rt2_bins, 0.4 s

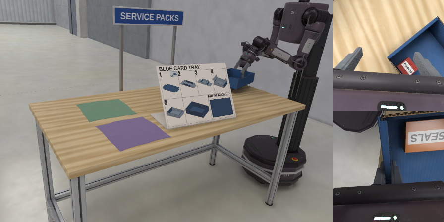R 396 -16 68, 0 0 -100, 73 69 0, 9. L 550 240 174, 50 0 -87, 0 -100 0, 109. Base. Camera 1262 1885 533, -14 -92 -37, -99 12 7

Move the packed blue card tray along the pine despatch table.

0 129 95 130 129 129 173 255 128 128 128 128 128 128 3 128 128 128
